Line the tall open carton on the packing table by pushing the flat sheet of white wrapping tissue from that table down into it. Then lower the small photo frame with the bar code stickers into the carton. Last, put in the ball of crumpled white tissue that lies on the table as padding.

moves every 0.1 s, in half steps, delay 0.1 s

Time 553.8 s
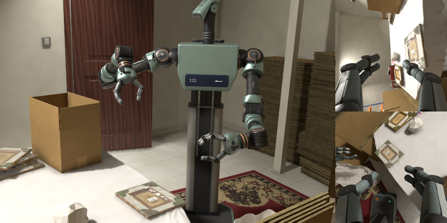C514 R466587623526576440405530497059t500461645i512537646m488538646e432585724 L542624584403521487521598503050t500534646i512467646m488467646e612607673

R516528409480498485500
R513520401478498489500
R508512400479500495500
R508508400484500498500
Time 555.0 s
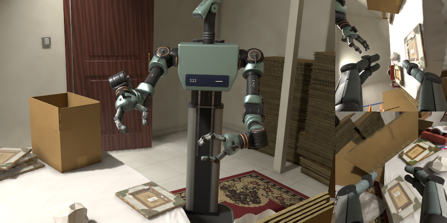C514 R477597557532556424406528481059t500461645i512537646m488538646e477592677 L542624584403521486521598503050t500534646i512467646m488467646e612608673

R509554475497500506500
R503550494
R501534504498502502500
R503518506
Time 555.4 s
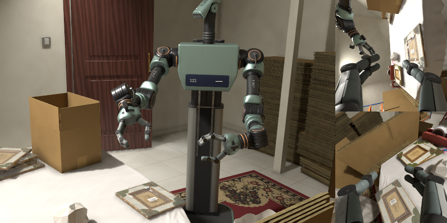C514 R478607553531556423405525481059t500461645i512537646m488538646e480592676 L542624584403521486521598503050t500534646i512467646m488467646e612608674

hold
hold
hold
R503500506 L503502504
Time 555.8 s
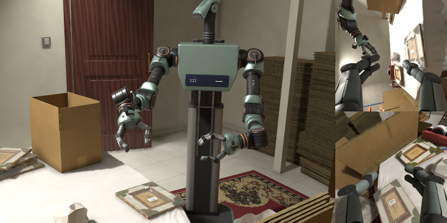C514 R478608552530556423405525481059t500461645i512537646m488538646e480593676 L542624584403521487521598503050t500534646i512467646m488467646e612608673

R503508506e494480483 L503510504e489490479
R503522506e494494483 L503520506e489504479
R503534506e494506483 L505534505e489514479
R505540505e494512483 L505542503e489518479
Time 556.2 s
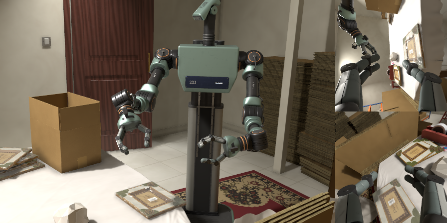C514 R477613552530556423405525481059t500461645i512537646m488538646e480597676 L542629584403521487521598503050t500534646i512467646m488467646e612612674

R505548505e494516485 L502550502e489518477
R505548505e494514485 L503548504e489518477
R505544507e494514485 L503542506e489520479
R505538507e494512483 L503538506e489520479
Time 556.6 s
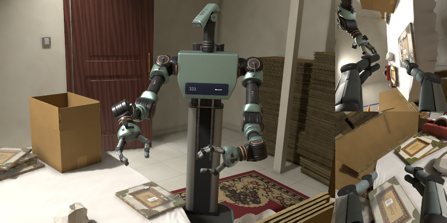C514 R478625553530556423405525481059t500461645i512537646m488538646e480606676 L542641584403521486520598503050t500534646i512467646m488467646e612621673

R503538506e494512483 L503540504e489518479
R503540506e494512483 L503542504e489520479
R505538505e494512483 L503538504e489520481
R505538505e494512485 L503536504e489520481
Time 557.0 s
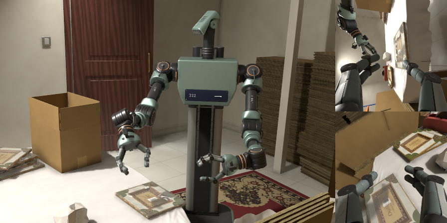C514 R477633552530556423405525481059t500461645i512537646m488538646e480615676 L542649584403521486520598503050t500534646i512467646m488467646e612630673

R505538505e494512485 L503538504e489520481
R503538506e494514485 L503540504e491520481
R503538506e494514485 L503540504e491522481
R503540506e494516485 L505540503e491522481
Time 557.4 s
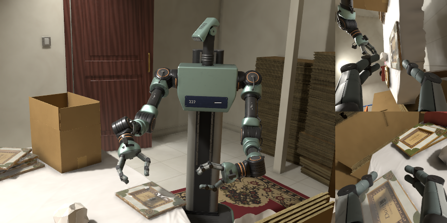C514 R477642552530556423405525481059t500461645i512537646m488538646e480624676 L542659584403521486520598503050t500534646i512467646m488467646e611639673

R505540505e494516485 L505538503e491522481
R505540505e496516484 L503540504e491522481
R505542505e496518484 L503542504e489524481
R503536506e494516485 L503536504e490526483
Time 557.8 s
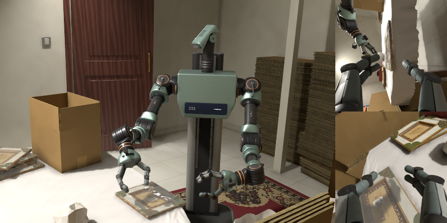C514 R478652552530556423405525481059t500461645i512537646m488538646e480633676 L542668584403521486520598503050t500534646i512467646m488467646e611648673

R503526506e494514485 L503526504e490524485
R503514506e494500485 L503516504e490510483
L503506504
hold
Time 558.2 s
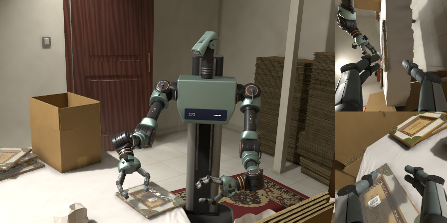C514 R477654552530556423405525481059t500461645i512537646m488538646e480638675 L542671584403521486521598503050t500534646i512467646m488467646e611654673

hold
R505502505
R505502505
R503504506 L503500504
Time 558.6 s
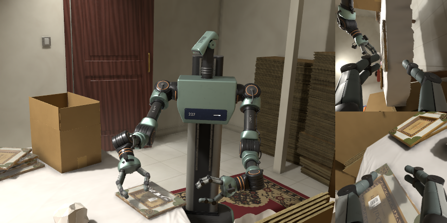C514 R477654552530556423405525481059t500461645i512537646m488538646e480638676 L542671584403521486520598503050t500534646i512467646m488467646e611654673

R501508508
R499514510
R497522510
R497528510
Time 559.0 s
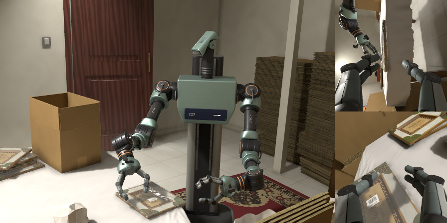C514 R477658553530556423405525481059t500461645i512537646m488538646e479639677 L542671584403521486521598503050t500534646i512467646m488467646e611654673

R499530510
R501528510
R505522509
R510514511
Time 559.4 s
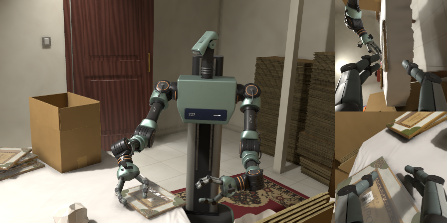C514 R476664554530556423405525481059t500461645i512537646m488538646e479642678 L542671584403521486521598503050t500534646i512467646m488467646e611654673

R518506516
R527502521
R534502526
R536502527
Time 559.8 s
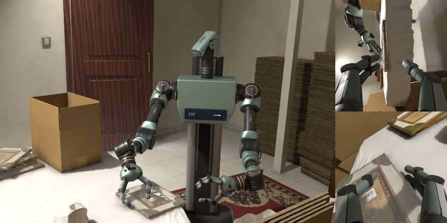C514 R481665558530556423405524481060t500461645i512537646m488539646e481646682 L542671584403521487520598503050t500534646i512467646m488467646e611654673

R536502527
R536502527
R532502526
R523498519
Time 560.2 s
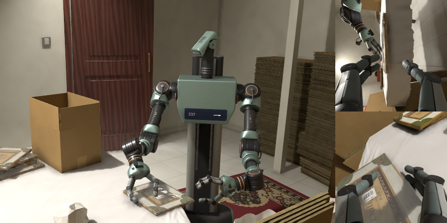C514 R487665563530556423405524481060t500461645i512537646m488539646e485652686 L542671584403521486520598503050t500534646i512467646m488467646e611654673

R514492510m500498500
R505480503
R498460498m500498500
R495448497
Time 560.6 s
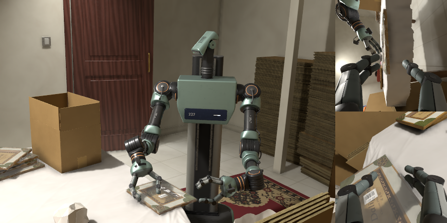C514 R488659563530556423405525481059t500461645i512537646m488538646e485651685 L542671584403521486520598503050t500534646i512467646m488467646e611654673

R495444497
R498444498m500501500
R500456502
R503474504
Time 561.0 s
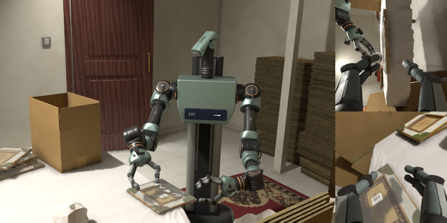C514 R487648563530556423405525481060t500461645i512537646m488538646e483647682 L542671584403521486520598503050t500534646i512467646m488467646e611654673

R502486502
hold
hold
hold
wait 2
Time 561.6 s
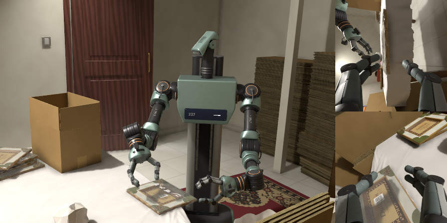C514 R487647562530556423405525481060t500461645i512537646m488538646e483647681 L542671584403521486520598503050t500534646i512467646m488467646e611654673

R502500502
hold
hold
R503500504503502495500t500502500i500499500m500498500 L494500503500498500500
R503500506507506491500t500505500i500496500m500495500 L484500504500496500500
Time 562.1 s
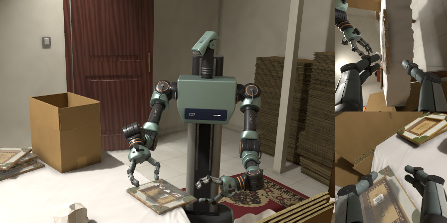C514 R487647562530557423405526482059t500461645i512537646m488538646e483646681 L541671584403521486521598503050t500534646i512467646m488467646e611654673

R501500508512508482500t500501500i500499500m500499500 L472500504498494500500
R501498510515510478500t500507499i500494499m500495499 L464500503498494500500
R501496510517512475500t500502500i500498500m500498500 L458498504500494500500
R501496510519514473500t500508499i500494500m500494500 L456500502500492500500
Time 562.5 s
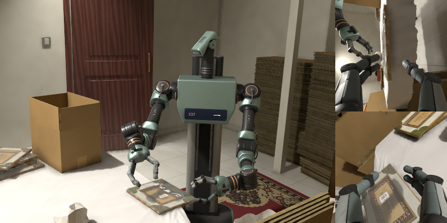C514 R486647564534560427410542493050t500467645i512533646m488534646e482645680 L534671584404521482521598504050t500534646i512467646m488467646e606654675

R502498512520516471500t500500501i500500501m500500501 L454500500
R502498512521514473500t500499501m500500501 L455498498
R504496512521514473500m500501500 L457496496
R504496512521514473500t500498500 L461498497t500496500i500504500m500504500
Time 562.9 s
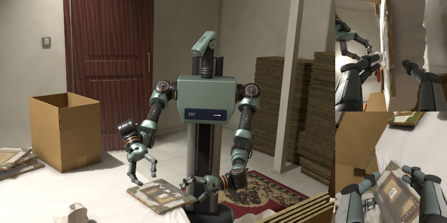C514 R486646565539563433421560511048t500467646i512532647m488533647e480642678 L523671582404521480520598504050t500534646i512467646m488467646e600651673

R502498512519516473500 L470498500t500495500i500505500m500505500
R502496512521516473500 L476498501t500495500
R502496512521514475500 L488498504t500495500i500505500m500505500
R504496512521514475500 L497496505t500495500i500505500m500505500
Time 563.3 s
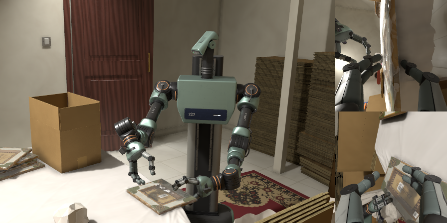C514 R486646568545565438439573532050t500466646i512533647m488533646e478640677 L517671581404521480520598504038t500528646i512473646m488473646e597648671

R504496512521516475500 Lt500495500i500505500m500505500
R502496512521516475500 Lt500495500i500505500m500505500
R502496512521514475500 Lt500495500i500505500m500505500
R502496514521514475500 Lt500495500i500505500m500505500
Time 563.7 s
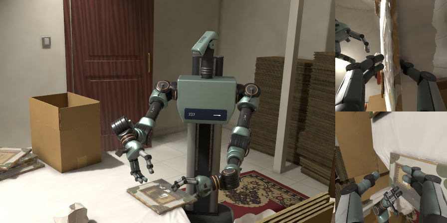C514 R486645570551565443459576550050t500466646i512533647m488533646e476637676 L517671581404521480520598504026t500522646i512479646m488479646e597648671

R504496514521516475500 Lt500495500i500505500m500505500
R504496512521516475500 Lt500495500i500505500m500505500
R504496512521516475500 Lt500495500i500505500m500505500
R502496514521514473500 Lt500495500i500505500m500505500
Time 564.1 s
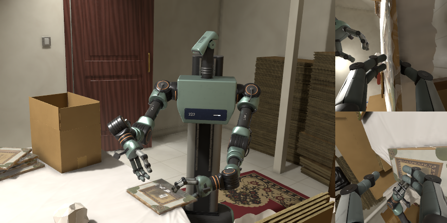C514 R486644571556564447478573564050t500466646i512533647m488533646e474636676 L517671581404521480520598504016t500517646i512483646m488483646e597648671

R502496514521514473500 Lt500495500i500505500m500505500
R502494512521516475500 Lt500499500i500501500m500501500
R504494512523516477500 Lt500490495i500507497m500507497
R504496512523514477500 Lt500481490i500514494m500514494
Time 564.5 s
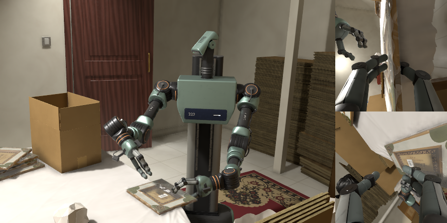C514 R486643573562560450500563577050t500466646i512533647m488533646e472635677 L517671581404521480520598504013t500514646i512485647m488485647e597648671

R502496512523514475500 Lt500475486i500520491m500519491
R502496512521514475500 Lt500477487
R502494512521514475500 Lt500477488m500519492
R502496512523514475500
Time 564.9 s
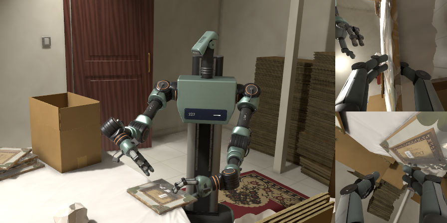C514 R486642575568556453520547586050t500466646i512533647m488533646e471634677 L517671581404521480520598504010t500513645i512486646m488486646e597648671

R504494512523514475500
R504494512523514477500
R501496510523514477500
R501496510523514475500
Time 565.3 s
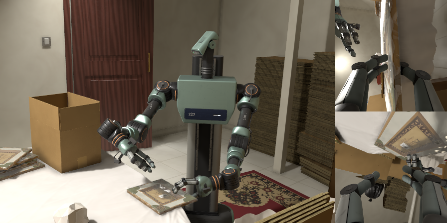C514 R487641577574550455538523589050t500466646i512533647m488533646e469634678 L517671581404520480520598504010t500513645i512486646m488486646e597648671

R502494512523514475500
R502494512523514477500
R501494510523514477500
R501496508523514475500
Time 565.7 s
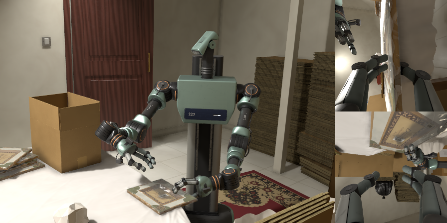C514 R486640578578545456549502587050t500466646i512533647m488533646e468635679 L517671581404521480520598504010t500513645i512486646m488486646e597648671

R501496508523514475500
R499494508523512475500
R499494508523512475500
R501494508523512477500
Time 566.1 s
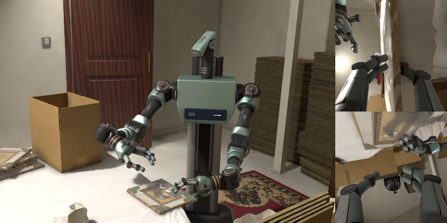C514 R486638579582536455555473579050t500466646i512533647m488533646e466635680 L517671581404521480520598504010t500513645i512486646m488486646e597648671

R501494510523512477500
R499494508523512475500
R499496506525512474500
R499494506525512476500
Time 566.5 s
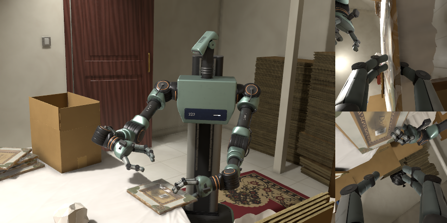C514 R485637579584529454554449566050t500466646i512533647m488533646e465637681 L517671581404521480520598504010t500513645i512486646m488486646e597648671

R499494506525512476500
R499496506521510477500
R501498506512506486500
hold
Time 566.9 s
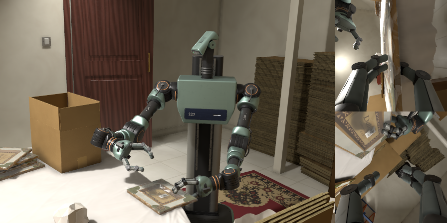C514 R484636579585524452550434556050t500466646i512533647m488533646e465638683 L517671581404521480520598504010t500513645i512486646m488486646e597648671

R503498506500502500500
hold
R503500504500500500500
hold
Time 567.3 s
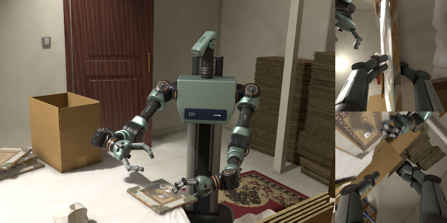C514 R484636579584523452550433555050t500466646i512533647m488533646e464638683 L517671581404521480520598504010t500513645i512486646m488486646e597648671

hold
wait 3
L499496506
hold
hold
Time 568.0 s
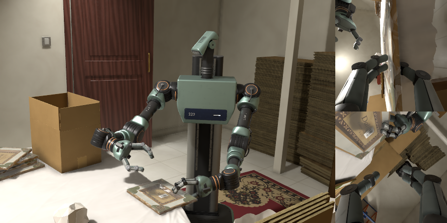C514 R484636579585523452550433556050t500466646i512533647m488533646e465638683 L516671581404521480520598504010t500513645i512486646m488486646e596648671

R503498506
hold
R501500506502502500500
R499500504511506490500 L505500505
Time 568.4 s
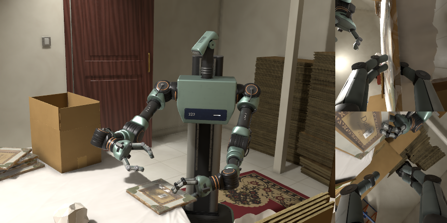C514 R484636579584524452550433555050t500466646i512533647m488533646e464638683 L516671581404521480520598504010t500513645i512486646m488486646e596648671

R495498505519510479500 L505502505500498500500
R495496505525510474500
R497494505525510474500
R499496504523510475500 L505500507
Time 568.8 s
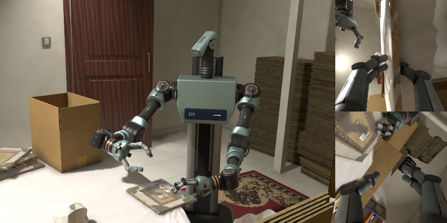C514 R483635579585518450542419541050t500466646i512533647m488533646e464639684 L516671581404520479520598504010t500513645i512486646m488486646e596648671

R497496505523510475500
R496494503525510474500
R496494503525510474500
R497496505523510475500
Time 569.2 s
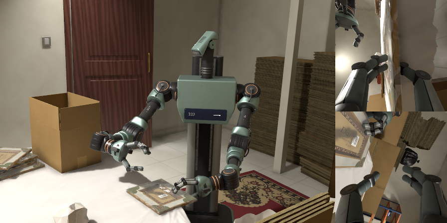C514 R482634579584511446527406522050t500466646i512533647m488533646e463641686 L517671581404520479520598504010t500513645i512486646m488486646e597648671

R496498503523510475500
R496496503524508472500
R496496503525508474500
R496496503523508475500
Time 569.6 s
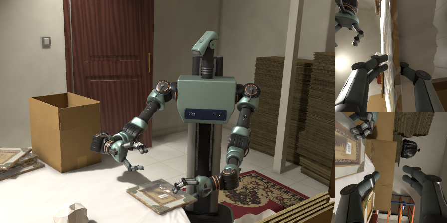C514 R480633579581504442505400500050t500466646i512533647m488533646e462643689 L517671581404520479520598504010t500513645i512486646m488486646e597648671

R496496503519506477500
R498496502516504482500
R498498502511504488500
R501498504505502493500
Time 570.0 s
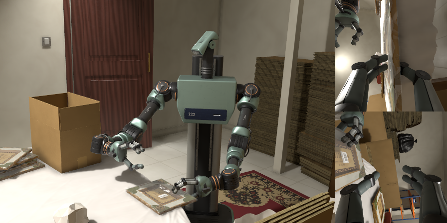C514 R479632578579500439491401488050t500466646i512533647m488533646e462644690 L517671581404520479520598504010t500513645i512486646m488486646e597648671

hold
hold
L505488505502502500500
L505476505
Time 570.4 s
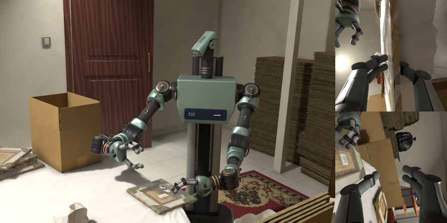C514 R479632578579500439490401487050t500466646i512533647m488533646e462644690 L517670581404521480520598505010t500513645i512486646m488486646e597648671

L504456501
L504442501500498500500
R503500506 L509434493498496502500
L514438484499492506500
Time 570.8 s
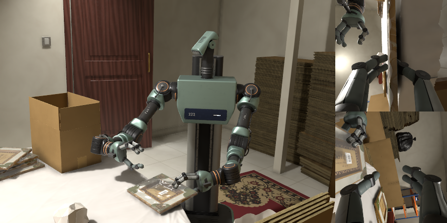C514 R479632578579500439490401487050t500466646i512533647m488533646e462644690 L518660580405520478520598505009t500513645i512486646m488487646e596648672

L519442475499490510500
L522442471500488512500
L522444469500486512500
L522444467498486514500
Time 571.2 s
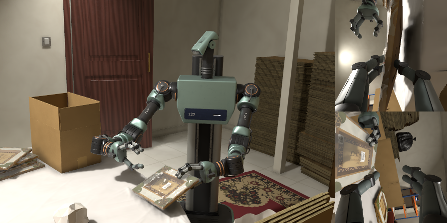C514 R479632578579500439490401487050t500466646i512533647m488533646e462644690 L521649574405515471513599506009t500513645i512486646m488486646e598646669

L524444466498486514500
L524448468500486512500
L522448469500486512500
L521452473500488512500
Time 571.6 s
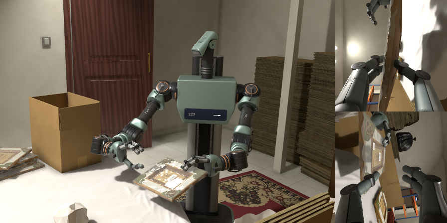C514 R479632578579500439490401487050t500466646i512533647m488533646e462644690 L525637565408506461504600507009t500513645i512486646m488486646e599644666

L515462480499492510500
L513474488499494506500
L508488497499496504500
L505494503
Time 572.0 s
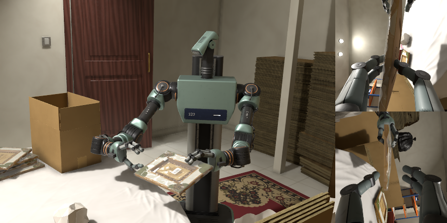C514 R479632578579500439490401487050t500466646i512533647m488533646e462644690 L528630560410501456498600507009t500513645i512486646m488486646e600642665

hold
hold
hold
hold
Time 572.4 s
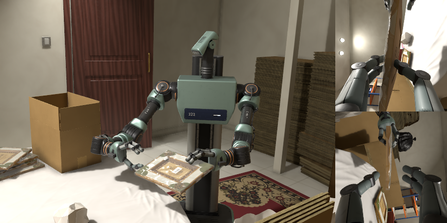C514 R479632578579500439490401487050t500466646i512533647m488533646e462644690 L528630560410500456497600506009t500513645i512486646m488486646e600642665

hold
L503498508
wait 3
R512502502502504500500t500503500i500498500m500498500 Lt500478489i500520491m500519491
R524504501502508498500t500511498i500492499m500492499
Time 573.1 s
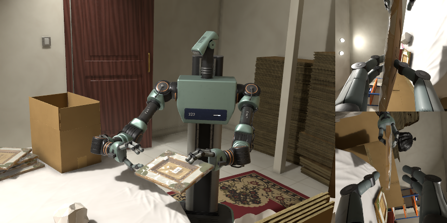C514 R479633578579500438489401487049t500466646i512533647m488532646e462644690 L528630560410500456497600506009t500513645i512486646m488486646e600642665

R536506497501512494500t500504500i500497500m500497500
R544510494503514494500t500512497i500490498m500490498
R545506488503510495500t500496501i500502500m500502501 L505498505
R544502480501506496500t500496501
